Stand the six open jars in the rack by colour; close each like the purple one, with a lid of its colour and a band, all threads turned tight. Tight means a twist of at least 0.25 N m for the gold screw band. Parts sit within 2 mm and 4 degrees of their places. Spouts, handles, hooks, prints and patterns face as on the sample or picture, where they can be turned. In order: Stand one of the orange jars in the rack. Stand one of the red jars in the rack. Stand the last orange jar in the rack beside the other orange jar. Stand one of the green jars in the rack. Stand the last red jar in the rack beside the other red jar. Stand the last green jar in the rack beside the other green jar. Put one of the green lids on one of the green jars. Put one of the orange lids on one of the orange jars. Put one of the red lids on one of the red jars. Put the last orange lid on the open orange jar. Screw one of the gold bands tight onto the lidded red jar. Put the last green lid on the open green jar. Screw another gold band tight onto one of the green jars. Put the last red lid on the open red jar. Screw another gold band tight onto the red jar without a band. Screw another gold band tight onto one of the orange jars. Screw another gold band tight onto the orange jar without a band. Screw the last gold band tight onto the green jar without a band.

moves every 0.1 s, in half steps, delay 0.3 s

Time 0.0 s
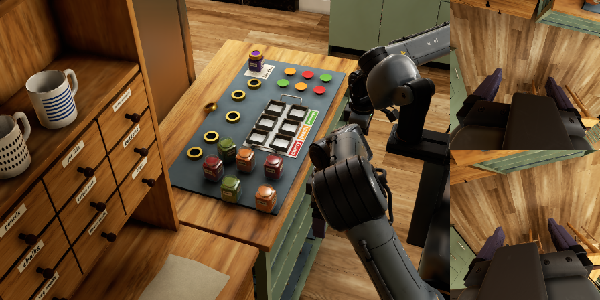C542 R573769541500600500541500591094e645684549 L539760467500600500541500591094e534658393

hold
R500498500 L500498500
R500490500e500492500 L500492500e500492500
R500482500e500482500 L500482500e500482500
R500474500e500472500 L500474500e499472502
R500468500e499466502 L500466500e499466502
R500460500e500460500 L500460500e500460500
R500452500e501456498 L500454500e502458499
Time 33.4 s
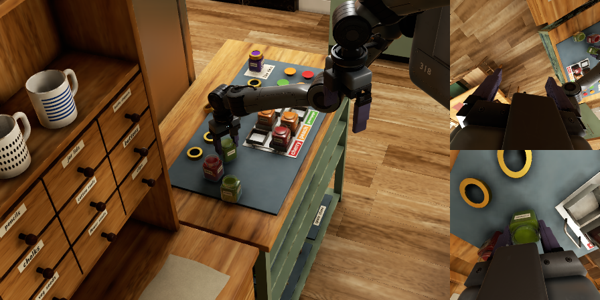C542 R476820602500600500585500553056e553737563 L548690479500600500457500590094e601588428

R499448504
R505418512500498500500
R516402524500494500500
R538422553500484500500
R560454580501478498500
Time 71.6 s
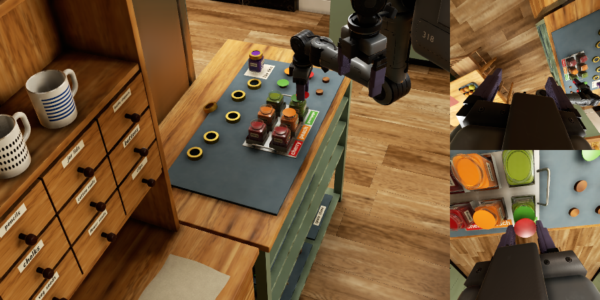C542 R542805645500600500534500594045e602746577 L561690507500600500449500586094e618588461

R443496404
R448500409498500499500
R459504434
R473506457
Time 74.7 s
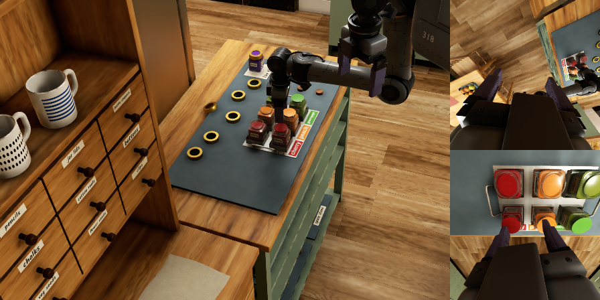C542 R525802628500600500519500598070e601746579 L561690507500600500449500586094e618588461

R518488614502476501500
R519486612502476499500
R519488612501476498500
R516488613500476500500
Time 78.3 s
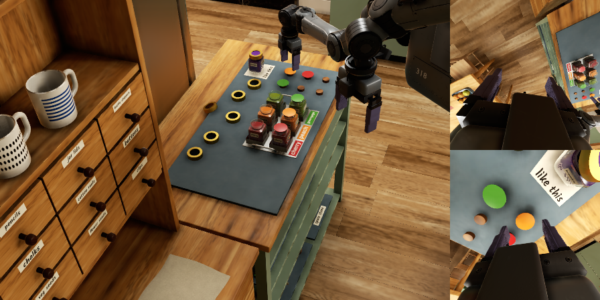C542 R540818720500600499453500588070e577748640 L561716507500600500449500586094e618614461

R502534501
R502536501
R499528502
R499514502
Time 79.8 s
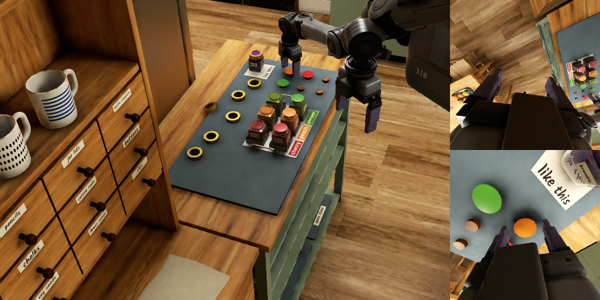C542 R540826720500600500453500588070e577746642 L561717507500600500449500586094e618614461

hold
hold
R500496500
R500476500
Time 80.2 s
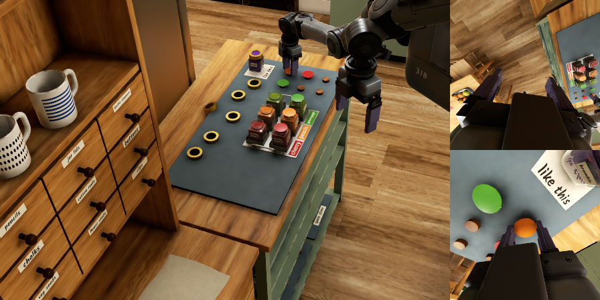C542 R540826720500600500453500588046e577746642 L561717507500600500449500586094e618614461

R497454495
R490442472
R479438444
R471456416
R465476402
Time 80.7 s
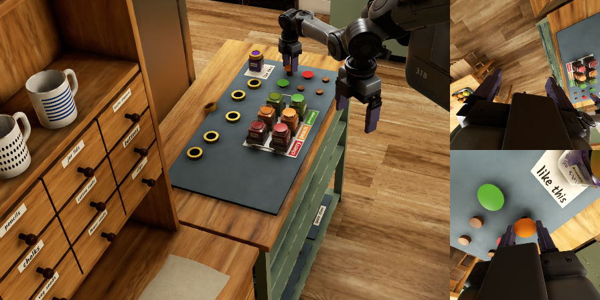C542 R540819719500600501453499588046e578751637 L561717507500600500449500586094e618614461

R462486395
R460486394
R460486394
R462486395
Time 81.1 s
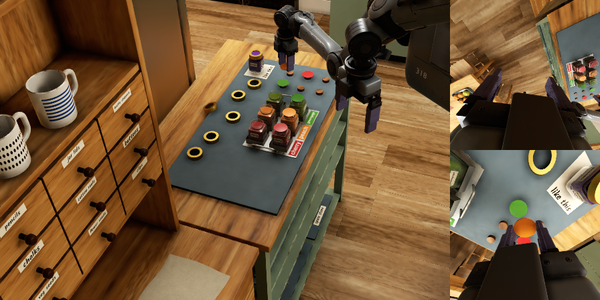C542 R533810700500600501453499588046e575762619 L561717507500600500449500586094e618614461

R462486397
R460484396
R460484396502500501500
R461484399503500503500
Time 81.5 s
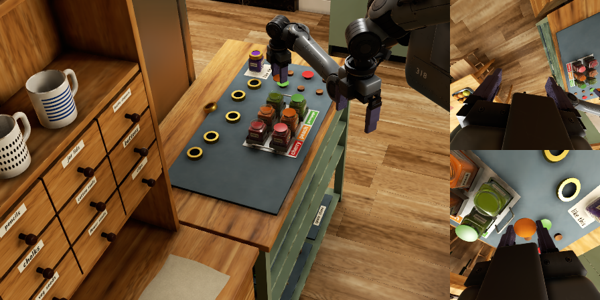C542 R525807677500600501453499588046e574768602 L561717507500600500449500586094e618614461

R463484401503500505500
R465490408
R477510437497500497500
R491528468493498494500
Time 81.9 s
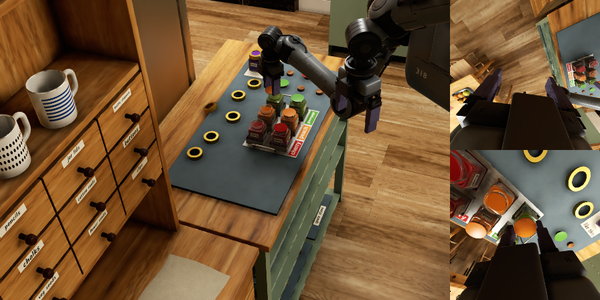C542 R516803654499600503453497588046e577770588 L561717507500600500449500586094e618614461

R498522491
R501508498
hold
R500500500
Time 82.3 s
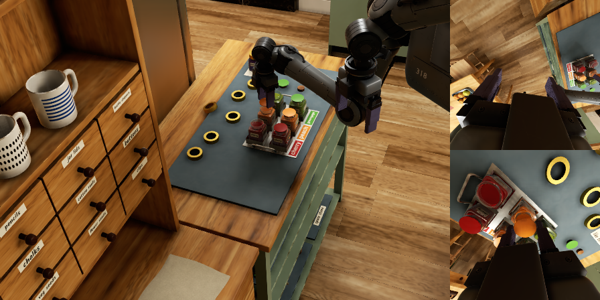C542 R512806642501600501452500588046e578771586 L561717507500600500449500586094e618614461

R500502500
R500508500
R500516500
R500518500
R500514500
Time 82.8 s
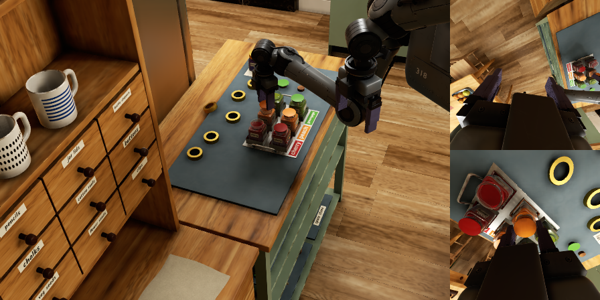C542 R512807642501600501452500588046e578771586 L561717507500600500449500586094e618614461

R499508502
hold
hold
R500500500500500500500
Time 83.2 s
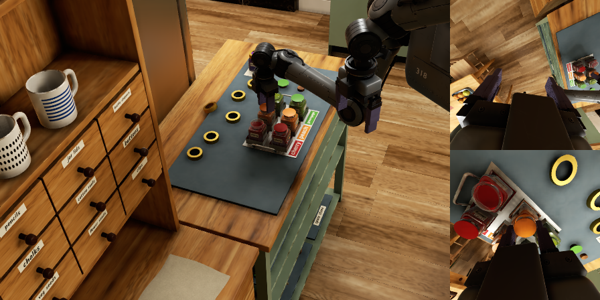C542 R512810642501600501452500588046e579771586 L561717507500600500449500586094e618614461

hold
hold
hold
R500500500500500500525
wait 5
R500498500
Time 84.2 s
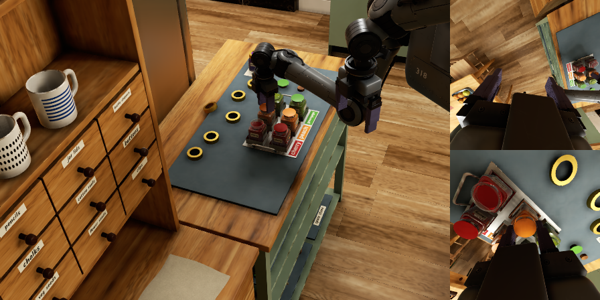C542 R512810642501600500452500588048e579771586 L561717507500600500449500586094e618614461

R499480502
R496460505
R479468535
R458494571
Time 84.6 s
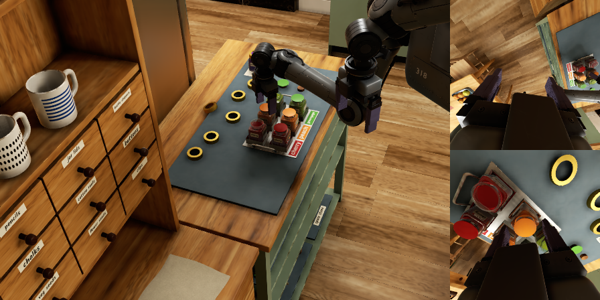C542 R512809642501600500452500588071e578771586 L561717507500600500449500586094e618614461

R447514593
R444526596
R444534596
R444534598501502502500
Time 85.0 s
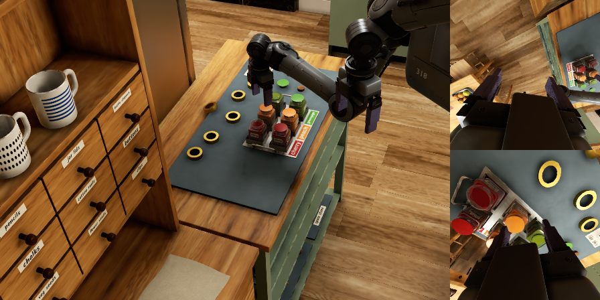C542 R506805653501600500452500588071e569767597 L561717507500600500449500586094e618614461

R445534594
R448534589
R464536566
R481540536
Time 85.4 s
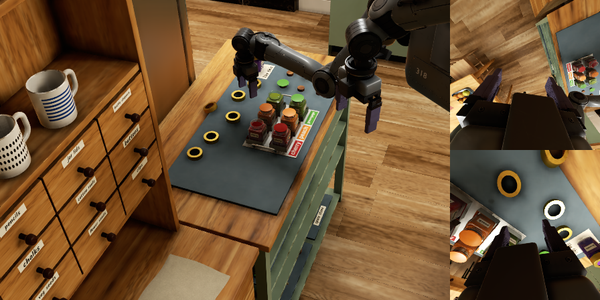C542 R493812674501600500453500588071e559756619 L561717507500600500449500586094e618614461

R495534511
R499516502
hold
hold
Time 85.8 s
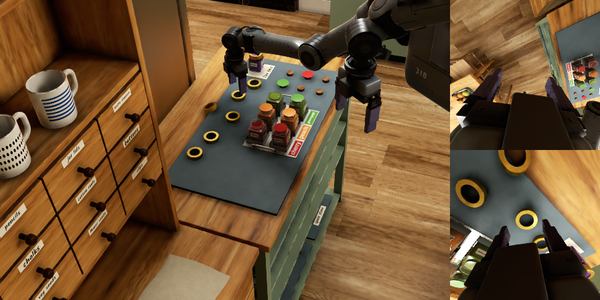C542 R487820686501600500453500588071e553745630 L561717507500600500449500586094e618614461

hold
hold
R502520501
R501538502
R499538502
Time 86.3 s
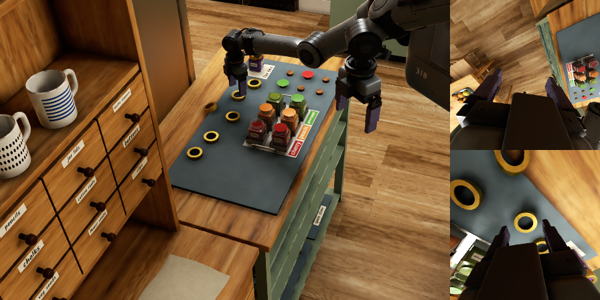C542 R487821687500600501453500588071e553745630 L561717507500600500449500586094e618614461

R499528502
R500516500
R500506500
hold
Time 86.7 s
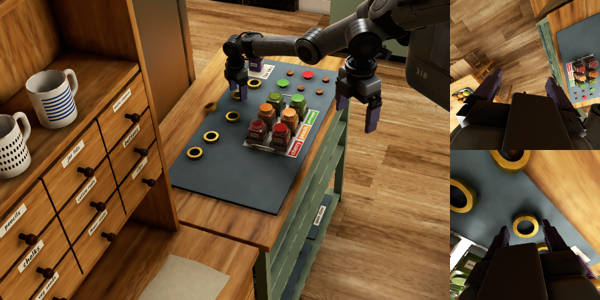C542 R487828687500600500453500588071e550740632 L561717507500600500449500586094e618614461

hold
R500500500498500499472
hold
hold
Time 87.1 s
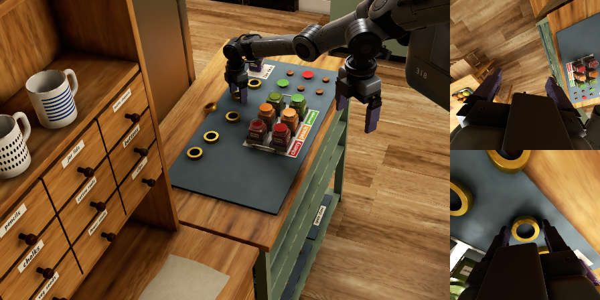C542 R487829687500600501453500588071e550740632 L561717507500600500449500586094e618614461

hold
hold
hold
R500498500
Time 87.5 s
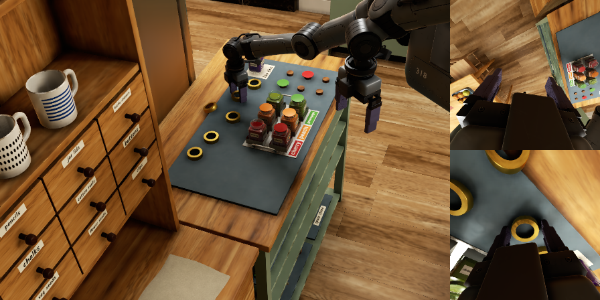C542 R487829687500600500453500588055e549738633 L561717507500600500449500586094e618614461

R500488500
R500480500
R500486500
hold
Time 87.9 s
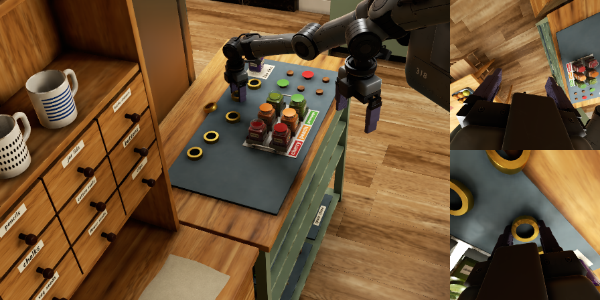C542 R487828687500600500453500588054e550740632 L561717507500600500449500586094e618614461

hold
R500498500
R500490500e504500495 L500492500e500492500
R502478501e504484495 L500478500e500478500
R500464500e503468497 L500464500e500464500
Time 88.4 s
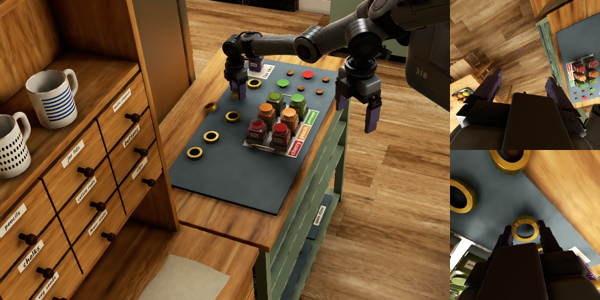C542 R487826687500600500453500588054e551741632 L561717507500600500449500586094e618614461

R498452501e505466497 L500452500e504458499
R500454500e505468497 L500452500e504460499
R502462499e502466499 L500460500e500462500
R501464498e500462500 L500464500e498462501
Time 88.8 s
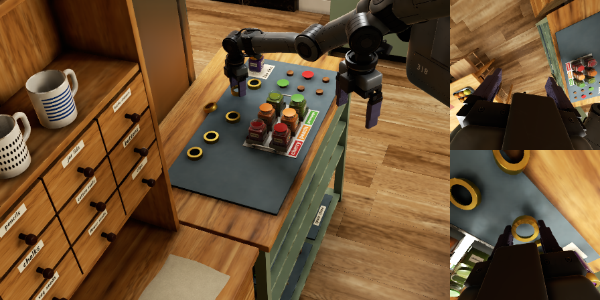C542 R487820687500600500453500588054e551736631 L561710507500600500449500586094e619608461

R498462499e500462500 L500462500e499460502
R500462500e500462500 L500462500e500462500
R500464500e502462501 L500464500e498462499
R500464500e502462501 L500464500e498462499
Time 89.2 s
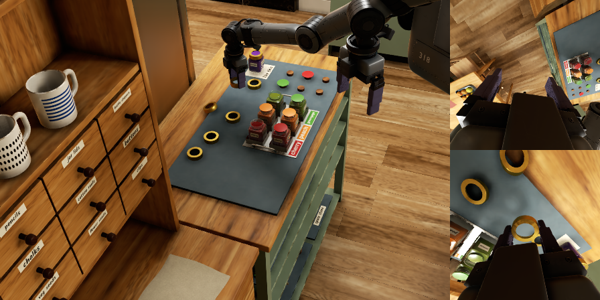C542 R487811687500600500453500588054e552728630 L561701507500600500449500586094e619599461

R500466500e500460500 L500466500e498462499
R500474500e495454503 L500474500e492464500
Re497470503
hold
